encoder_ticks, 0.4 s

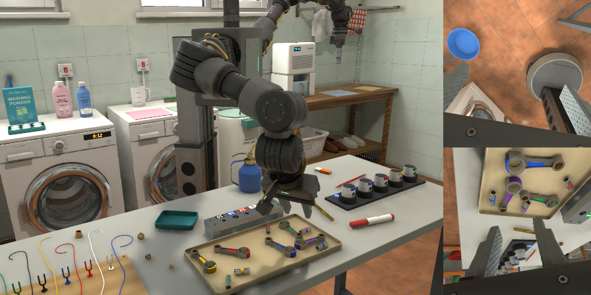R joints 101 80 -122 67 -70 43 0, 389 -620 942, 13 53 -84, -98 22 -1, 38. L joints -20 135 19 107 -68 37 129, 436 481 1188, 0 0 -100, 0 -100 0, 110. Torso joints 777. Base. Camera 469 -1368 1334, -31 90 -31, 95 32 -3
3192,2963,661,2808,1250,2540,2052,38,1819,3578,2262,3261,1269,2467,3520,110,777,0,0,2048

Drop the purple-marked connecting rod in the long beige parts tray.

3217,2964,666,2814,1211,2510,2045,38,1819,3578,2261,3261,1269,2467,3520,110,777,0,0,2048
